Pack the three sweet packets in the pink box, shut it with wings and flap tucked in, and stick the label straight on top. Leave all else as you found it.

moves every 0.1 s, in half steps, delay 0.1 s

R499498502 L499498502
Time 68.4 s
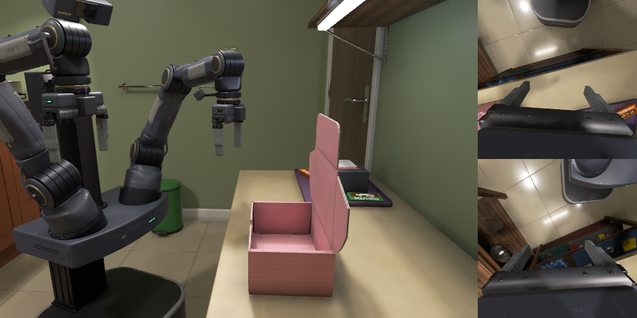C514 R412533417500600500540500592110e341485447 L489543471500600500540500592110e443494534

L495494509
L492486521
L485470539
L478456556
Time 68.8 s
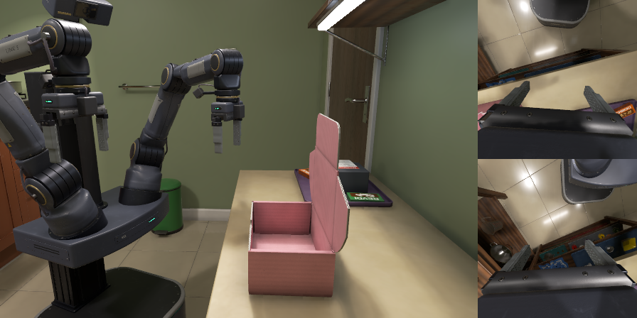C514 R412533417500600500540500592110e341485447 L487540475500600500540500592110e441492538

L477456558
L484470541
L491482524
L495492511
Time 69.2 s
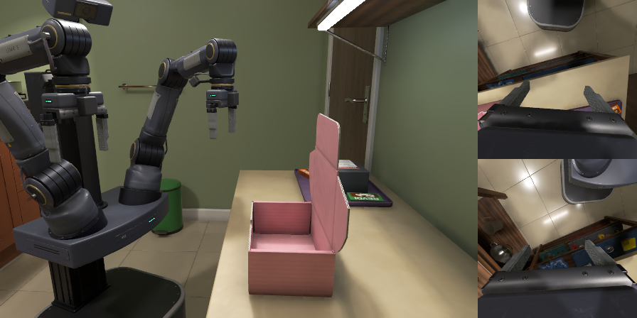C514 R412533417500600500540500592110e341485447 L484533484500600500540500592110e437488546

hold
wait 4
L497498503
hold
hold
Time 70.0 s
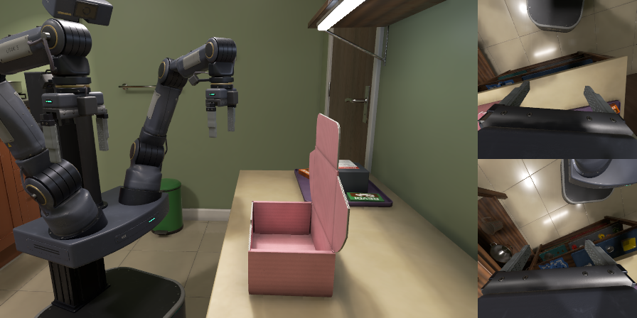C514 R412533417500600500540500592110e341485447 L483533484500600500540500592110e437488546

L499498502
R498494501 L499492502
R498480501e500482500 L499478502e501482498
R499462502e500464500 L498462501e500464500
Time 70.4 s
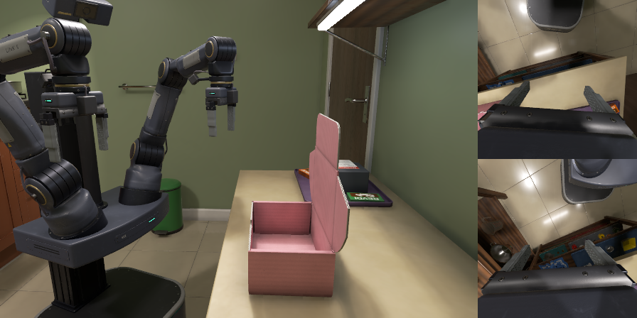C514 R412532417500600500540500592110e341484447 L484531484500600500540500592110e437486546

R499452502e500454500 L498452501e500454500
R499452504e500456500 L499454502e501456498
R499460502e500458500 L499460502e500458500
R499474502e500468500 L499474502e501468502
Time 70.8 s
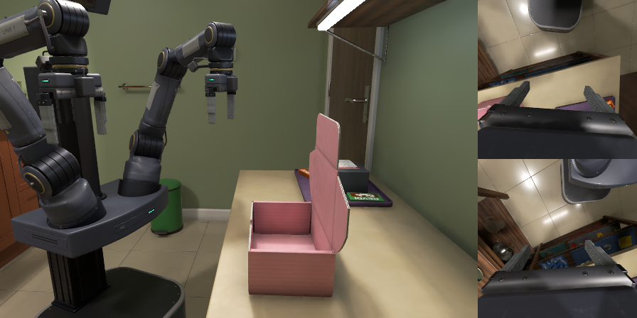C514 R412522417500600500540500592110e341475447 L484521484500600500540500592110e437477546

hold
hold
hold
hold
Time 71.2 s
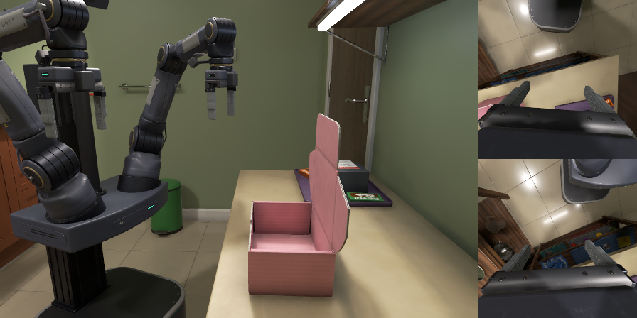C514 R412521417500600500540500592110e341473447 L484520484500600500540500592110e437475546

hold
B501499500
B506494502
B513487504
B521479506
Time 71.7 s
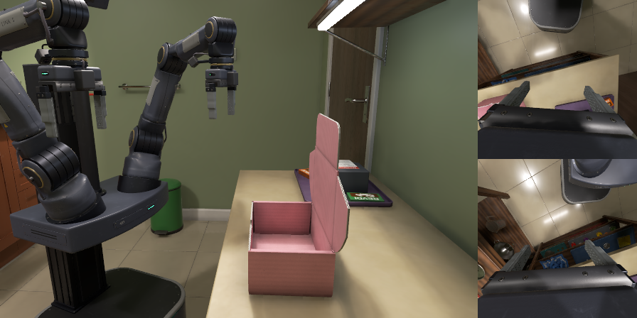C514 R414521414500600500539500592110e342473443 L485520482500600500540500592110e439475543

B527472508
B533466510
B538461511
B542457512
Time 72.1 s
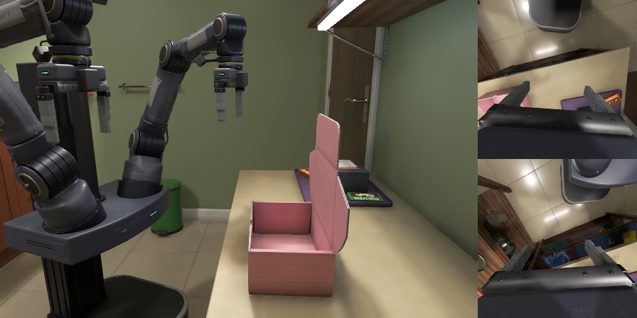C514 R424521397500600500537500593110e352473424 L493520467500600500537500593110e445475527

B544455513
B548452515
B548452514
B548451514
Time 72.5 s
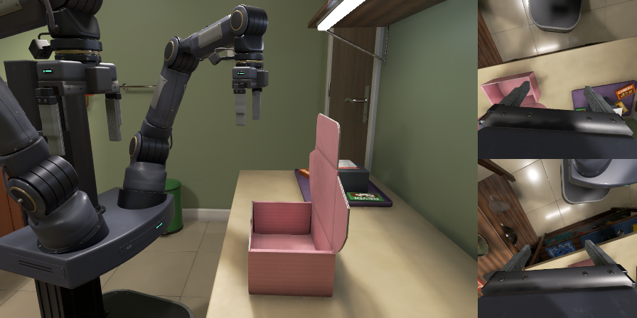C514 R439521373500600500533500594110e366473397 L506520445500600500533500594110e455475503

B547453514
B544456513
B540459512
B535464511
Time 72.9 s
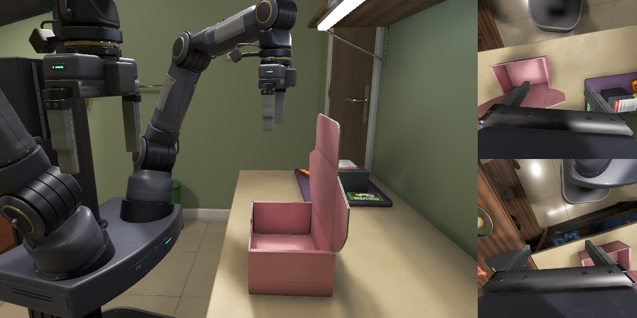C514 R457521348500600500529500596110e381473372 L520520423500600500529500596110e465475482

B530470509
B523476507
B517482505
B510490503
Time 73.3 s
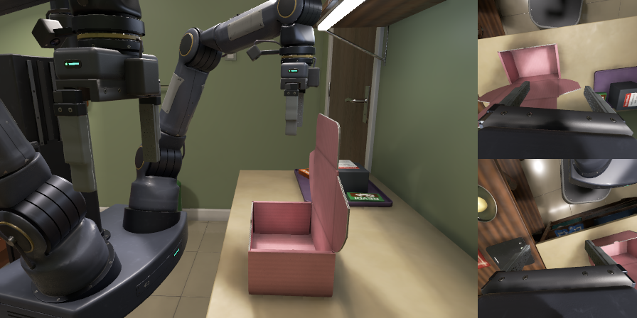C514 R464521338500600500527500596110e389473358 L526520414500600500527500596110e471475470

hold
hold
hold
hold
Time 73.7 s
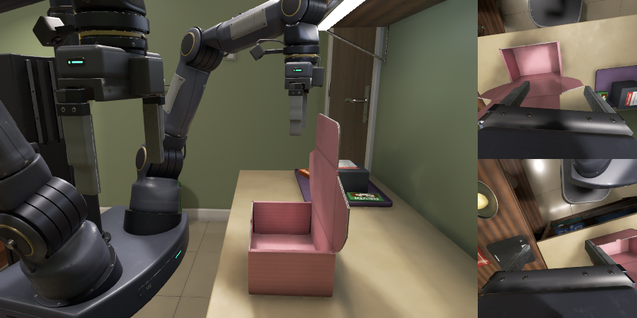C514 R465521337500600500527500596110e390473357 L526520414500600500527500596110e472475469

hold
hold
hold
L499502516500498500463
L500508537500494500500
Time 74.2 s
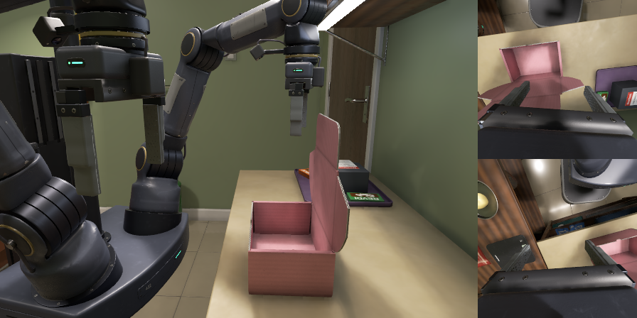C514 R465521337500600500527500596110e390473357 L527520414500600500527500596110e472475469

L501516569501486498500
L502522596501480498500
L506524618502466499500
L511526628503454497500
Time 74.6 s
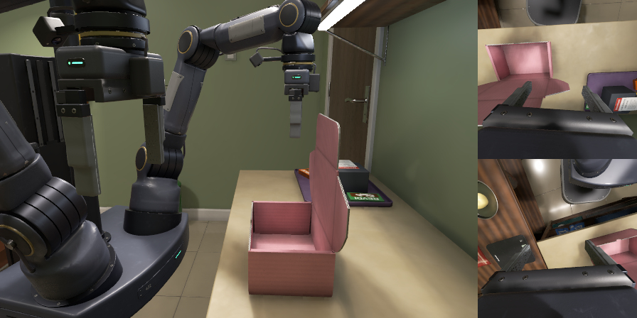C514 R465521337500600500527500596110e390473357 L527525430501600501515499599087e466472482

L517526630506444495500
L519526628506438495500
L521526629506434495500
L523526629506432495500
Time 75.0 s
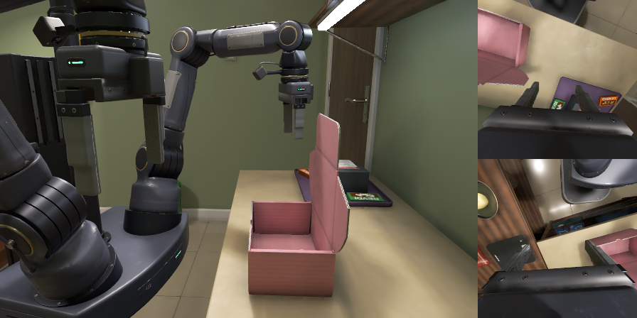C514 R465521337500600500527500596110e390473357 L531531457503600505473496596073e460471492

L526526628506430495500
L527528622506430495500
L532534621506428493500
L537540619506428493500
